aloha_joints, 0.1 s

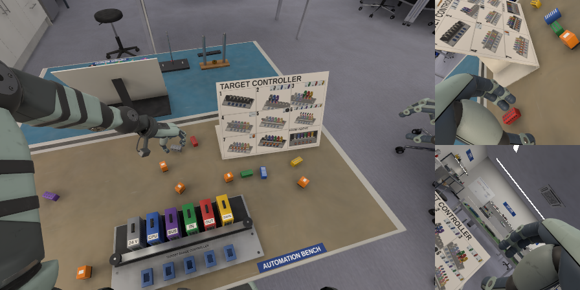R joints 170 30 -67 117 -78 -7 -59, 424 -423 1179, 61 22 -76, 72 26 65, 37, tips 13 14 105, 20 64 106, 5 64 105, -8 34 55. L joints 129 14 2 100 -26 -12 -58, 533 145 956, 0 -3 -100, -56 83 -2, 42, tips 13 -12 105, 20 -66 106, 6 -67 105, -8 -34 56. Torso joints 768. Base. Head 0 53. Camera 133 -2 1493, 60 0 -80, 0 -100 0
[2.259, 0.245, 0.033, 1.744, -0.448, -0.207, -1.007, 0.52, 0.013, -0.012, 0.105, 0.020, -0.066, 0.106, 0.006, -0.067, 0.105, -0.008, -0.034, 0.056, 2.970, 0.519, -1.171, 2.047, -1.355, -0.131, -1.035, 0.46, 0.013, 0.014, 0.105, 0.020, 0.064, 0.106, 0.005, 0.064, 0.105, -0.008, 0.034, 0.055, 0.768, 0.000, 0.000, 0.000, -0.002, 0.918]

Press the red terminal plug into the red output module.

[2.267, 0.249, 0.028, 1.757, -0.451, -0.201, -1.014, 0.52, 0.013, -0.012, 0.105, 0.020, -0.067, 0.106, 0.005, -0.067, 0.105, -0.008, -0.034, 0.055, 2.978, 0.512, -1.181, 2.060, -1.360, -0.134, -1.042, 0.46, 0.013, 0.015, 0.104, 0.020, 0.064, 0.106, 0.005, 0.064, 0.105, -0.008, 0.034, 0.055, 0.768, 0.025, -0.008, -0.036, -0.002, 0.917]
